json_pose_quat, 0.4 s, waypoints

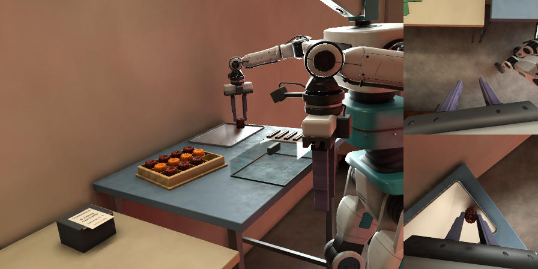R 365 -634 51, 0 0 -100, -100 -7 0, 36. L 363 490 169, 0 0 -100, -51 -86 0, 50. Base. Camera 598 1148 508, -2 -96 -28, -99 5 -10
{"right": {"position": [0.365, -0.634, 0.051], "rotation": [0.002, -0.730, 0.683, 0.000], "gripper": 0.036}, "left": {"position": [0.363, 0.490, 0.169], "rotation": [0.002, -0.964, 0.267, 0.001], "gripper": 0.050}, "base": [0.000, 0.000, 0.000]}

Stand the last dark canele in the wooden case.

{"right": {"position": [0.366, -0.632, 0.089], "gripper": 0.035}, "left": {"position": [0.363, 0.491, 0.169]}}
